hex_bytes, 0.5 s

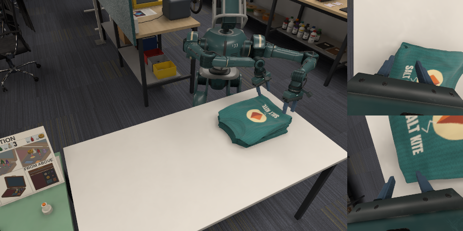R 564 947 1302, 35 93 -12, -87 27 -41, 56. L 654 947 1115, -5 97 -22, -90 -14 -42, 56. Base. Camera 1084, 0 66 75, 100 1 0

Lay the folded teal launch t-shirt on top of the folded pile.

84180E6848008008007BB8248AC6A38008008007CF800800800
